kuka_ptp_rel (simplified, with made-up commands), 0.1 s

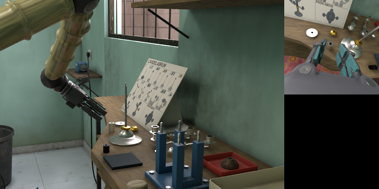R joints 119 -4 58 110 -115 -79 -49, 692 188 905, 75 -18 -64, -23 -97 1, 41. Torso joints 561. Camera 282 -1122 1259, 41 89 -20, 91 -41 1

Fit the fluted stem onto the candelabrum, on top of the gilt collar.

PTP_REL {A1 -0.10, A2 -0.10, A3 -0.09, A4 -0.28, A5 -0.02, A6 0.11, A7 -0.14}
